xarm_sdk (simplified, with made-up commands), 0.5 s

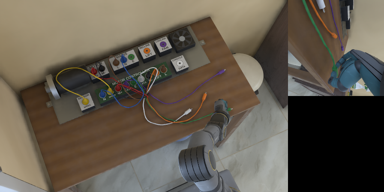R 383 -216 26, -12 -62 -78, 98 -21 2, 3, tips 14 27 90, 15 49 91, 5 36 57. Base. Camera 90 265 1424, 32 -13 -94, -41 -91 -1
arm.set_servo_cartesian([382.9, -215.9, 25.8, 178.4, 38.8, 76.7])
arm.set_gripper_position(28)
arm.move_thumb(14.4, 27.2, 89.7)
arm.move_index(15.3, 48.8, 91.2)
arm.move_middle(5.4, 36.2, 57.0)
base.move(0.0, 0.0, 0.0)

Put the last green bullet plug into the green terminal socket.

arm.set_servo_cartesian([420.8, -120.5, 103.4, 164.5, 21.9, 61.9])
arm.set_gripper_position(0)
arm.move_thumb(15.7, 35.2, 86.7)
arm.move_index(16.5, 40.6, 87.4)
arm.move_middle(5.4, 37.2, 53.4)
